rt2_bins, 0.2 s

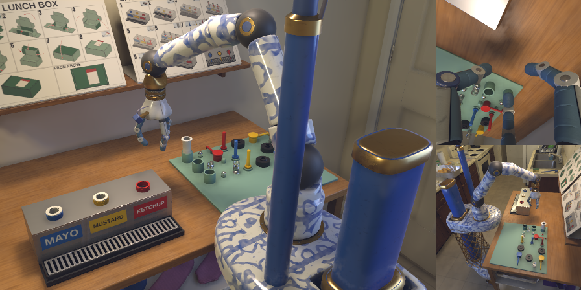R 527 141 168, 2 1 -100, 100 -1 2, 56, tips 0 -35 146, 31 18 147, -32 18 147. Base. Camera -550 630 790, 73 -49 -47, -54 -84 2

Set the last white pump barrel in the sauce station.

0 147 96 126 128 130 127 155 128 128 128 128 128 128 128 128 128 128 128 128
